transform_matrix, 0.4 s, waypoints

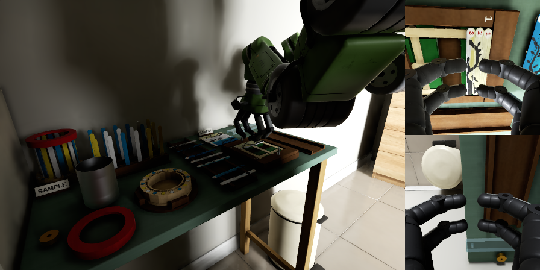R 466 -248 71, 0 0 -100, -2 100 0, 12, tips 18 -14 131, 18 14 130, -18 14 131, -18 -14 130. L 433 -21 45, 7 0 -100, 100 3 7, 12, tips 18 14 131, 18 -14 130, -18 -15 131, -18 14 130. Base. Camera -18 440 280, 81 -50 -33, -54 -84 -4
right matrix: -1.000 -0.022 -0.004 0.466 -0.022 1.000 0.004 -0.248 0.004 0.004 -1.000 0.071; gripper: 0.012; thumb: 0.018 -0.014 0.131; index: 0.018 0.014 0.130; middle: -0.018 0.014 0.131; ring: -0.018 -0.014 0.130
left matrix: -0.033 0.997 0.071 0.433 0.999 0.033 0.001 -0.021 -0.001 0.071 -0.997 0.045; gripper: 0.012; thumb: 0.018 0.014 0.131; index: 0.018 -0.014 0.130; middle: -0.018 -0.015 0.131; ring: -0.018 0.014 0.130
base: 0.000 0.000 0.000

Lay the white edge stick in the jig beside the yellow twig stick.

right matrix: -1.000 -0.022 -0.004 0.466 -0.022 1.000 0.003 -0.248 0.004 0.003 -1.000 0.070; thumb: 0.018 -0.014 0.130; index: 0.018 0.013 0.130; middle: -0.018 0.014 0.130
left matrix: -0.025 1.000 -0.005 0.441 1.000 0.025 -0.002 0.036 -0.002 -0.005 -1.000 0.069; gripper: 0.013; index: 0.018 -0.014 0.131; middle: -0.018 -0.014 0.131
